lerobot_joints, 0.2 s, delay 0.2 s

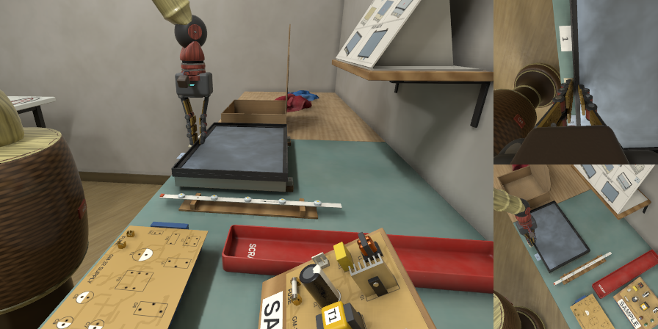R joints -11 11 29 105 0 34 -59, 512 96 53, 0 0 -100, 94 -35 0, 13. Torso joints 173. Base. Camera 455 -744 300, 22 90 -37, 97 -23 0
{"j1.pos": -11.1, "j2.pos": 11.3, "j3.pos": 29.2, "j4.pos": 105.3, "j5.pos": 0.3, "j6.pos": 34.0, "j7.pos": -58.6, "grip.pos": 10, "t1.pos": 172.8, "forward.pos": 0.0, "left.pos": 0.0, "turn_left.pos": 0.0}

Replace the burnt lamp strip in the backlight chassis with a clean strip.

{"j1.pos": -11.1, "j2.pos": 11.5, "j3.pos": 29.3, "j4.pos": 105.3, "j5.pos": 0.4, "j6.pos": 34.0, "j7.pos": -58.8, "grip.pos": 0, "t1.pos": 172.7, "forward.pos": 0.0, "left.pos": 0.1, "turn_left.pos": 0.0}
